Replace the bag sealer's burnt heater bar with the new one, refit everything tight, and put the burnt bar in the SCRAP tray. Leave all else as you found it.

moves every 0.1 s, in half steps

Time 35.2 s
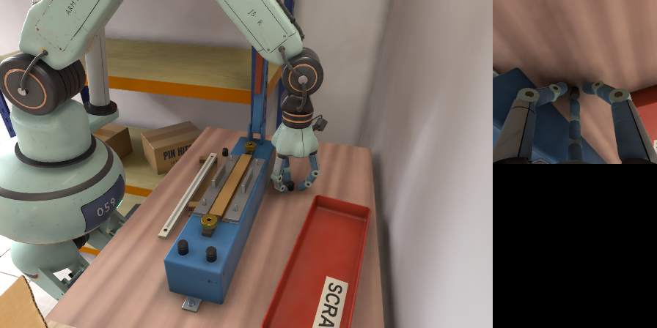C533 R527611398500600500524500403029t500478647i520511647m481511647e463489404

hold
R500476500500498500500t500505500i496498500m504498500
R500452500500494500500t500511495i487493493m514492493
R500438500500482500500t500504500i496498500m503498500
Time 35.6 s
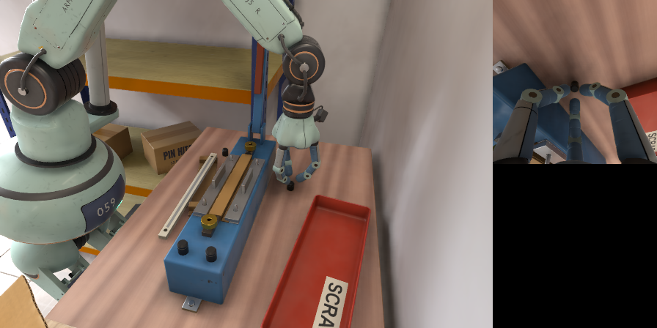C533 R527604398500600500527500404012t500485644i512507644m489506644e460486405

R498438501500472500500t500511495i487492493m514492492
R499436498500466500500t500496502i504502503m497502502
R497436497500464500500t500496502m495503503
R490438489500464500500
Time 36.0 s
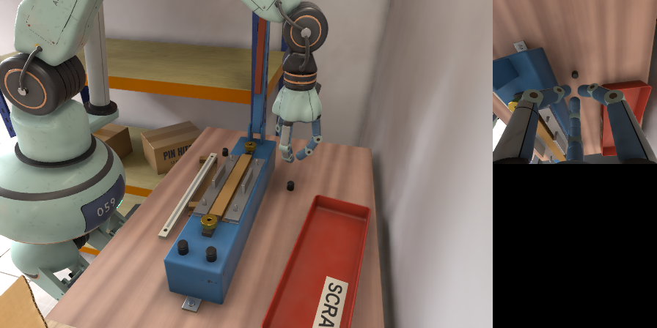C533 R527592397500600500548500412013t500484646i512507645m489506645e454481405

R481444481500464500500
R472456471500464500500
R464470461500464500500
R459484457500464500500
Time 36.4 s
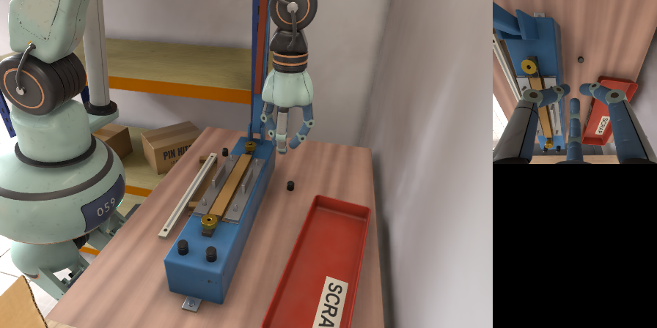C533 R521582391501600500570499429019t500483647i515508646m485508647e445476404

R455494454499464503500
R457500453499464503500
R457502453500464500500
R457504453500464500500
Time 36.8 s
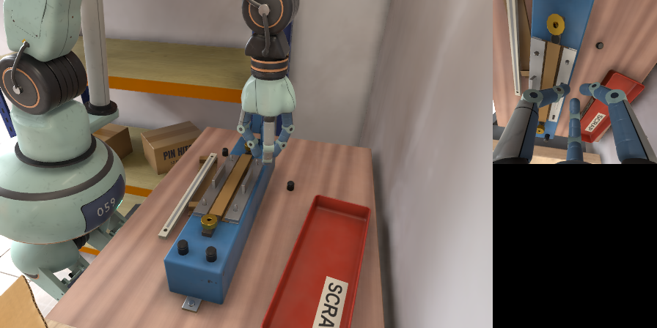C533 R511581381500600500587500450019t500483647i515508646m485508647e439473402

R458508455498466501500
R467522464498470501500
R478532478498478501500
R490534489500488500500
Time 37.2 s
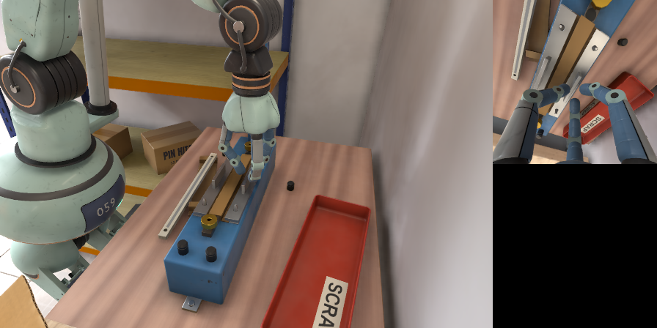C533 R503586373500600500596500471019t500483647i515508646m485508647e437472401

R497526497
R500514500
hold
hold
R500500500t500505500i496498500m505497500
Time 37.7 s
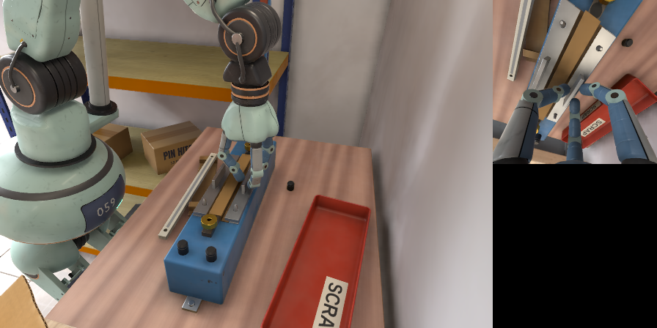C533 R503589373500600500596500472019t500483647i515508646m485508647e439473400

hold
Rt500505500i496498500m505497500
Rt500501500i496498500m505497500
Ri496498500m506497499
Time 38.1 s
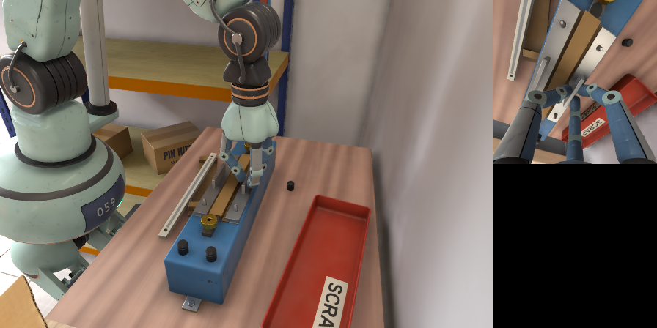C533 R503589373500600500596500472010t500487647i512507647m489506647e439473400

Rt500500499i499500500m506496499
Rt500510495i491494494m510493493
Rt500526485i472484477m528483475
Rt500537471i461477457m538476453
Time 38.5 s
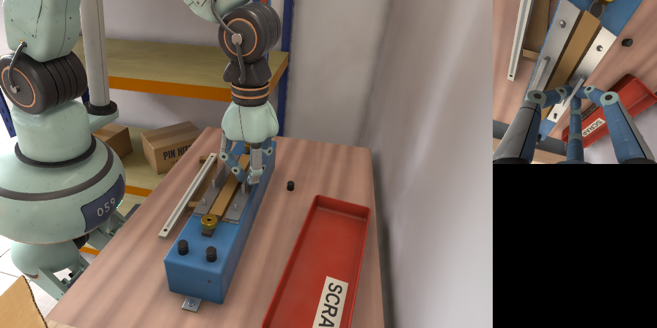C533 R503589373500600500596500472002t500488646i507505645m496504646e439473400

Rt500539467i460476451m539475448
Rm539475447
Rm539475448
Ri462476452
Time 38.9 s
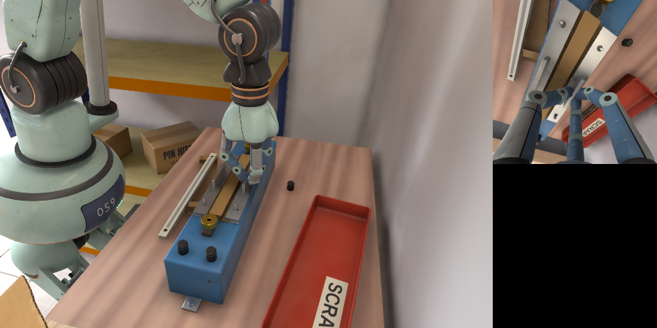C533 R503589373500600500596500472000t500490645i505505644m496505645e439473400

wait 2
R500492500
R501484502
R500480500
R500478500t500537469
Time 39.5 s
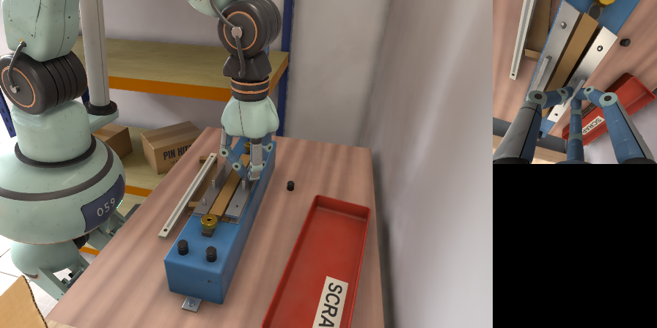C533 R503586373501600500596500472000t500490645i505505644m496505645e438472400

R501472502
R499466503
R500476500
hold
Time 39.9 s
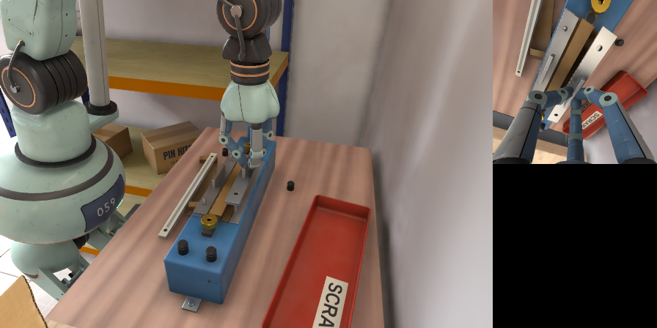C533 R503581373501600500596499472000t500490645i505505644m496505645e435471402

hold
R500500500
R503498501
R521498501500504500500
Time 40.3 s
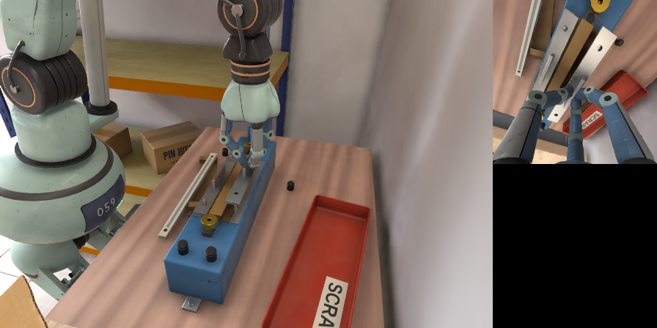C533 R503580373501600500596500472000t500490645i505505644m496505645e435471402

R546504504501508502500
R561524507501510502500
R567546512500514500500
R564562517499516498500
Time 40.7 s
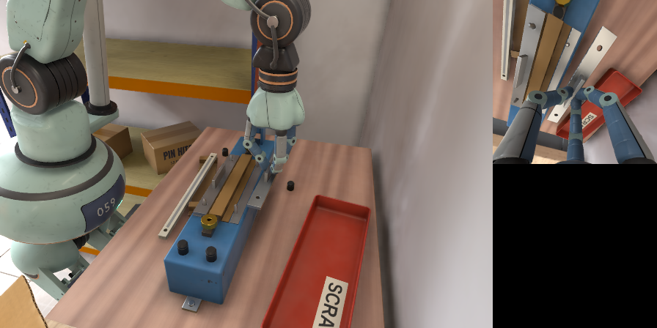C533 R513584374499600500594501466000t500490645i505505644m496505645e445477399

R561570518499518498500
R550570517500516500500
R538566515500514500500
R522556510499508498500
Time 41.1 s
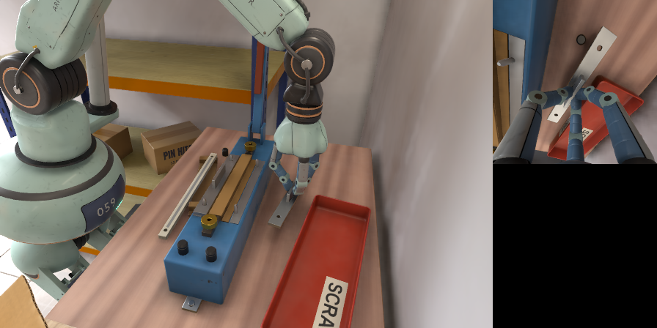C533 R526601378499600500589501454000t500490645i505505644m496505645e459486397

R508544504
R500532500
R500520500
R500510500
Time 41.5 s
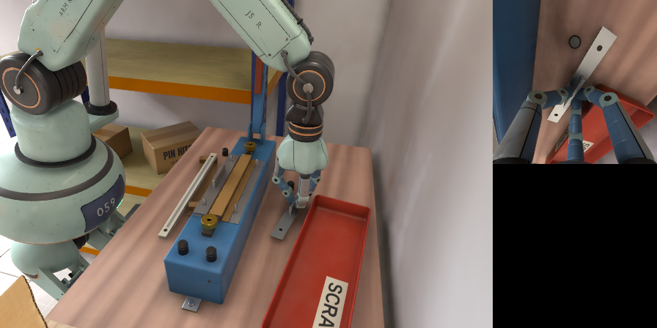C533 R527608379500600500588500453000t500490645i505505644m496505645e463490397

hold
hold
hold
Rt500521487i476485480m525484478
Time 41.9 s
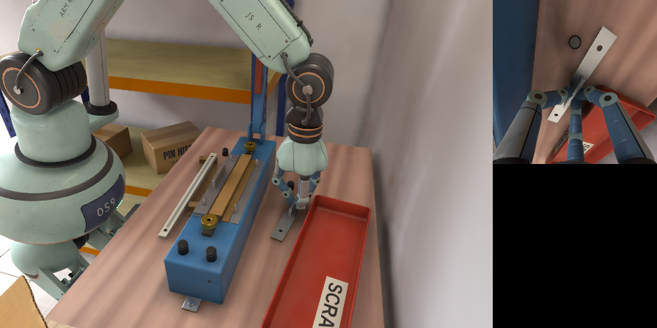C533 R527609379500600500588500453000t500490645i505505644m496505645e463490397

Rt500499500i499500500m501500500
Rt500498500i502501500m498501500
Rt500497500i503502500m497502500
Rt500497499i503502499m497502499
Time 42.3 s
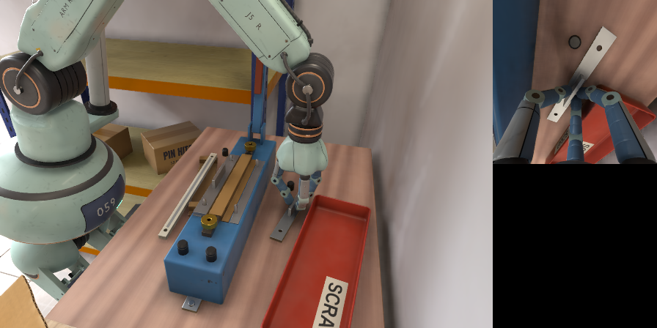C533 R527609379500600500588500453007t500485646i508507645m493507646e463490397

hold
Rt500499500i502501500m497501500
Ri503501502m495502501
Rt500499501i504501502m495501501
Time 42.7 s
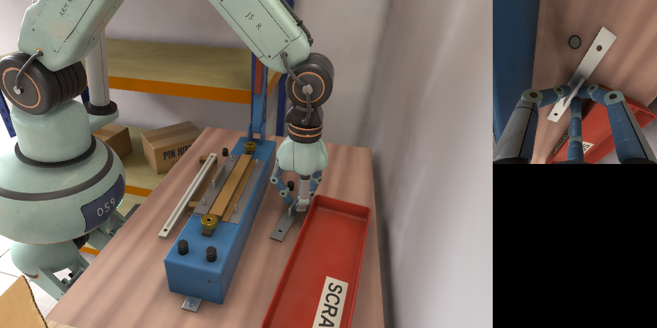C533 R527609379500600500588500453012t500484646i511508645m490508646e463490397

Rm496501501
Ri503500501
Rm498500500
hold
R500488500
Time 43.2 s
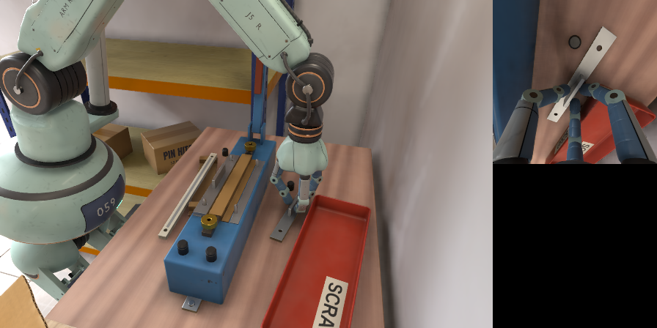C533 R527608379500600500588500453018t500483646i514508646m485509646e463490397

R500466500
R498440501500498500500
R498422501500494500500
R489412499500490500500
